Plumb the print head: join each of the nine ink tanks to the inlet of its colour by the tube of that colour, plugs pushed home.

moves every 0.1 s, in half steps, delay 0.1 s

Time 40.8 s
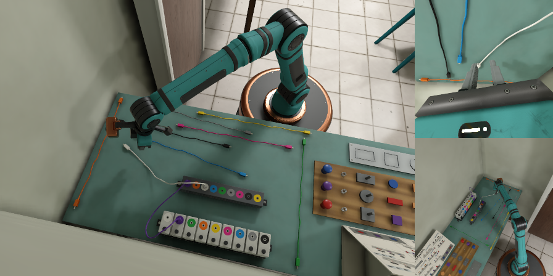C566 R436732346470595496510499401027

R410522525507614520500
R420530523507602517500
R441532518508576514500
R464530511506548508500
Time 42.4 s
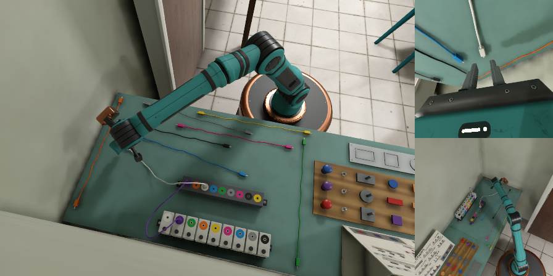C566 R418740351467591527436500423027

R502500499506500505500
R502504499512500513500
R503516498525502529500
R504526499537502545500
R506536498542500551500
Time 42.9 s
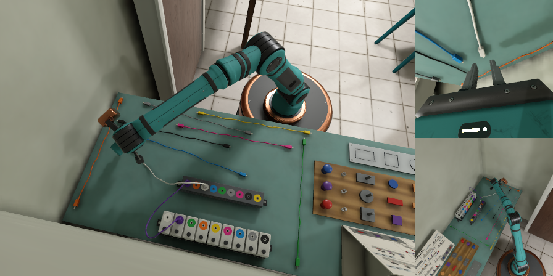C566 R418741351462587532436500424027

R505538496538500549500
R503534498527500535500
R503526498
R503514500506500508500
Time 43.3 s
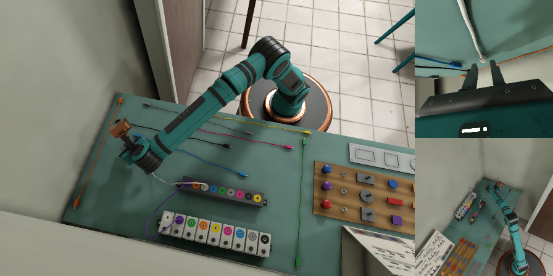C566 R418747351444567548435500424027

R503504500502500503472
hold
hold
hold
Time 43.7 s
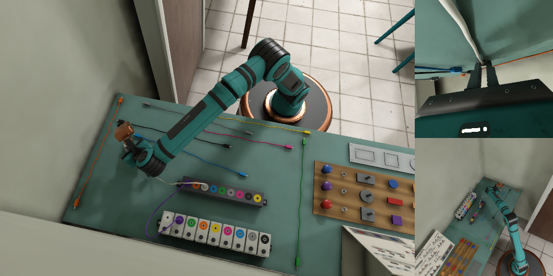C566 R418750351440561551435500424012

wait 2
R510476493496500495500
R519454479490502490500
R539418452478504476500
R557394422466508463500
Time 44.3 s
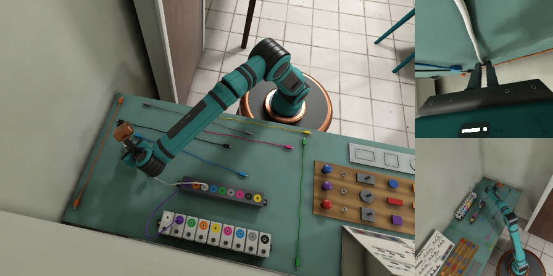C566 R419748349441563551435500424011

R574386397454510449500
R582388382447510440500
R586394376442510436500
R587396374439510436500
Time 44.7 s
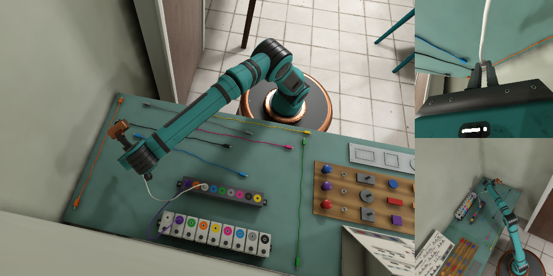C566 R427733337458582539431499427011

R589396374436510438500
R589396374436510438500
R589394374434512439500
R588398375434512439500
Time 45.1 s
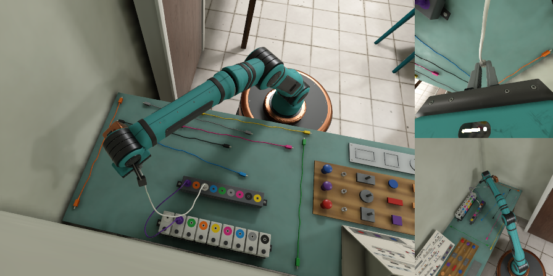C566 R443714314495600504426499432011

R589412374434510442500
R589436377436510445500
R581488387446508455500
R570542405461506466500
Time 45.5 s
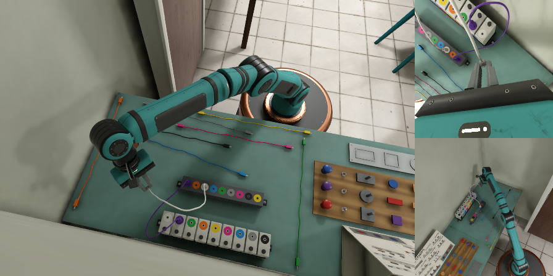C566 R457700293526591467422499437011

R555592429477504482500
R541616448
R528600467496502498500
R517572483
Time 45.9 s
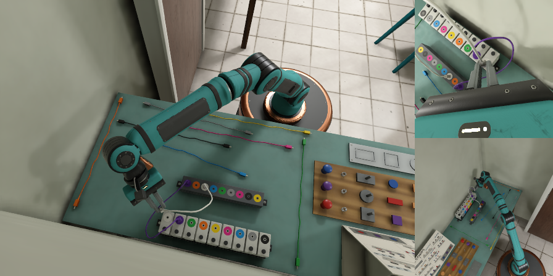C566 R466710279537579451421500439011

R508538494
R504516499
R503504500
hold
